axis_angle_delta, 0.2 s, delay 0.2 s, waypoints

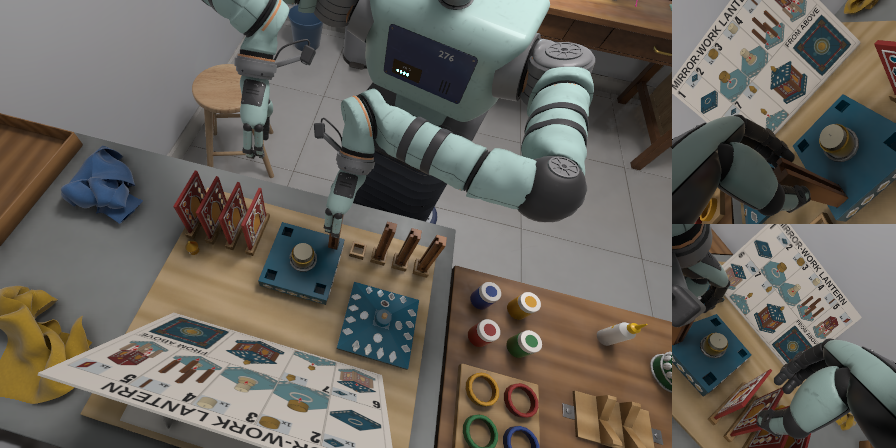R 466 -172 1038, 0 0 -100, 94 34 0, 30, tips 13 18 105, 18 60 105, 3 61 105. L 483 0 946, 0 0 -100, -96 -27 0, 27, tips 12 -19 104, 17 -59 106, 3 -59 105. Base. Camera 807 140 1543, -46 -20 -87, -50 86 7

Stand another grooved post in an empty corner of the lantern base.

right position: -0.1 0.0 0.0; rotation: 0.60 -0.08 -0.80 0.5; gripper: 2.8; thumb: 0.0 0.1 0.0; index: 0.0 0.0 0.0; middle: 0.0 -0.1 0.0
left position: 0.0 0.0 3.0; rotation: -0.26 0.14 -0.96 0.6; gripper: 2.8; thumb: 0.0 0.1 0.0; index: 0.0 -0.1 0.0; middle: 0.0 0.0 0.0
base: 0.0 0.0 0.0
